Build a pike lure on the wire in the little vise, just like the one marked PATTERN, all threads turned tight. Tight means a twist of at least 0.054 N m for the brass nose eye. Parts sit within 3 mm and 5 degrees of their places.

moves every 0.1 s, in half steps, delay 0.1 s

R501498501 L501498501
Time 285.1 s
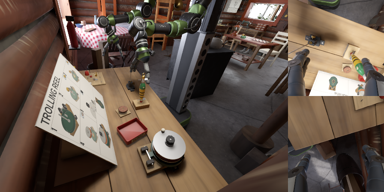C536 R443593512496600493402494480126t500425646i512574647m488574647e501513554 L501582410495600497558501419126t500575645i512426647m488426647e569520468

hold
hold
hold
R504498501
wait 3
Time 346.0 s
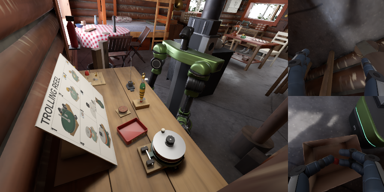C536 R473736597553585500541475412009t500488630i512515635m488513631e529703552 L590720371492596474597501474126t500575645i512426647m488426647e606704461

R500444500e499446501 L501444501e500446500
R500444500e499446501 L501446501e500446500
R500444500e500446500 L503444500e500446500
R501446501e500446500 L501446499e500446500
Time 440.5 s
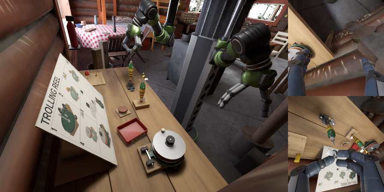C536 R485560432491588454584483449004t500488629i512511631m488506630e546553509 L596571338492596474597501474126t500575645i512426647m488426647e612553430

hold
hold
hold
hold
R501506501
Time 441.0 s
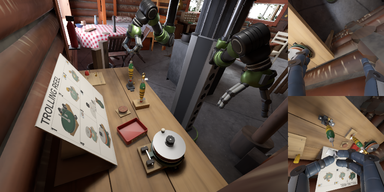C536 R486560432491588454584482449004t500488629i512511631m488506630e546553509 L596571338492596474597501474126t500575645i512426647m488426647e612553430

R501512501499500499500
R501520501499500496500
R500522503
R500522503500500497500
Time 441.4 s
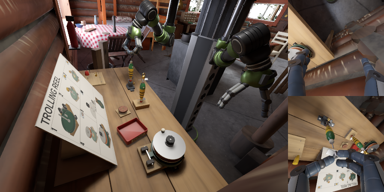C536 R486563431493588454584481449004t500488629i512511631m488506630e546554510 L596571338492596474597501474126t500575645i512426647m488426647e613553430

R500518503
R503516503
R503516503
R503520503
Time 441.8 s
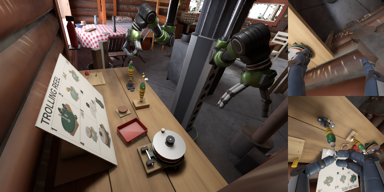C536 R486566432493589454584480449004t500488629i512511631m488506630e547554511 L596571338492596474597501474126t500575645i512426647m488426647e612553430

R501522501
R501522501
R501520501
hold
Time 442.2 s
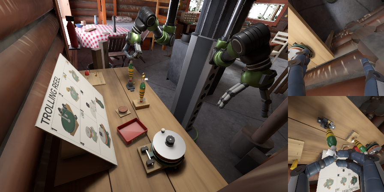C536 R486570431493589454584480450004t500488629i512511631m488506630e548554513 L596571338492596474597501474126t500575645i512426647m488426647e612553430

hold
hold
R500500503
hold
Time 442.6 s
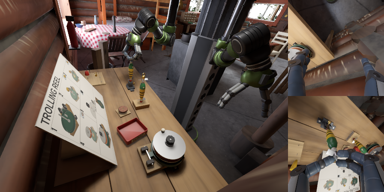C536 R486571431493589454584480450004t500488629i512511631m488506630e548554513 L596571338492596474597501474126t500575645i512426647m488426647e612553430

hold
Rt500501500i500498499
Rt500499500i500499500
Rt500498500i500502500m500502500
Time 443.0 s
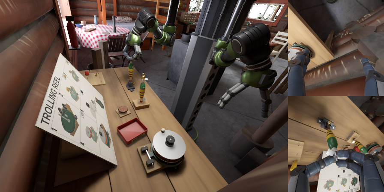C536 R486571432493589454584480450004t500488629i512511631m488506630e548554513 L596571338492596474597501474126t500575645i512426647m488426647e612553430

Rt500497500i500503500m500503500
Rt500496500i500505500m500505500
Rt500492500i500508500m500511501
Rt500494500i500506500m500511501
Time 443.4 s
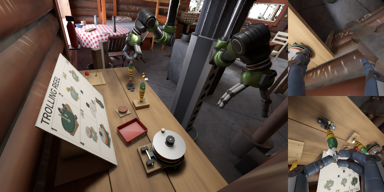C536 R486571432493589454584480450011t500484630i512515631m488510630e548554513 L596571338492596474597501474126t500575645i512426647m488426647e612553430

hold
hold
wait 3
R501494501
R501486501
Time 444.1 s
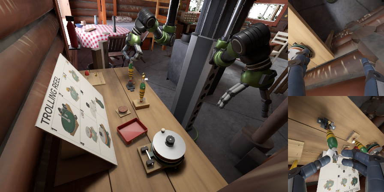C536 R486571432493589454584480450024t500479630i512520631m488520631e548554513 L596571338492596474597501474126t500575645i512426647m488426647e612553430

R501468501
R500446503
R480448511500506500500
R449472522500514500500
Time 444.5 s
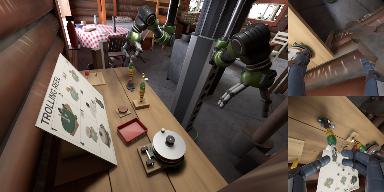C536 R485565432493588454584480449024t500479630i512520631m488520631e546554510 L596571338492596474597501474126t500575645i512426647m488426647e612553430

R421510536500522500500
R402538543500528500500
R395556547500530503500
R394564549500530503500
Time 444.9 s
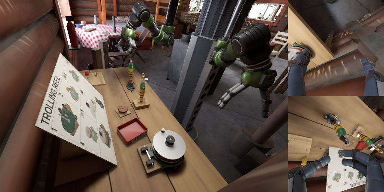C536 R475565436489588455578480441024t500479630i512520631m488520631e544553509 L596571338492596474597501474126t500575645i512426647m488426647e612553430

R394566546500530503500
R394566546500530503500
R394564546501532504500
R392566547503532503500
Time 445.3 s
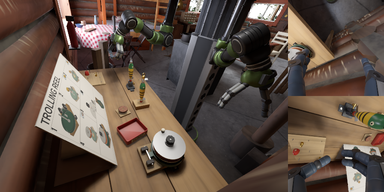C536 R456576443481588457567480429024t500479630i512520631m488520631e541553507 L596571338492596474597501474126t500575645i512426647m488426647e612553430

R394564546503530503500
R394566546501530501500
R396566546500530503500
R402568543500528503500
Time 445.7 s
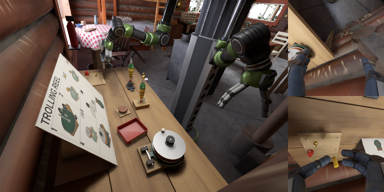C536 R436589452472589463552481417024t500479630i512520631m488520631e531551503 L596571338492596474597501474126t500575645i512426647m488426647e613553430

R418570536501524504500
R439572526501518504500
R463566517
R484552510501506501500
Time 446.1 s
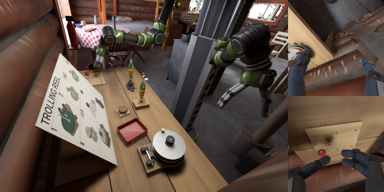C536 R422601457467588467541482411024t500479630i512520631m488520631e524549501 L596571338492596474597501474126t500575645i512426647m488426647e613553430

R496532504
hold
hold
hold
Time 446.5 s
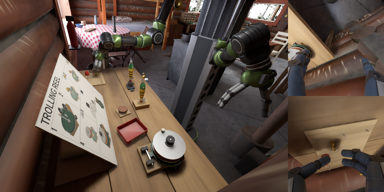C536 R421606458466588468540483410024t500479630i512520631m488520631e523549500 L596571338492596474597501474126t500575645i512426647m488426647e613553430

hold
R501500501
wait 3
R501508501
R501518501497500500500
R501532501
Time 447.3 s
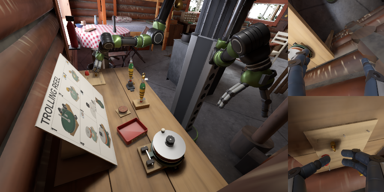C536 R421607458466588468540483410024t500479630i512520631m488520631e523549500 L596571338492596474597501474126t500575645i512426647m488426647e613553430

R501538501
R501536501
R501526501
R501514501
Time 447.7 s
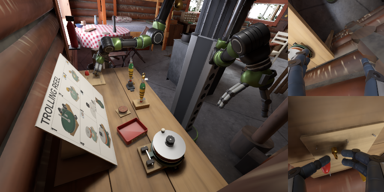C536 R420613458466588467540482410024t500479630i512520631m488520631e522549500 L596571338492596474597501474126t500575645i512426647m488426647e613553430

hold
hold
hold
R503500500t500504500i500495500m500496500
R503502500t500505500m500495500
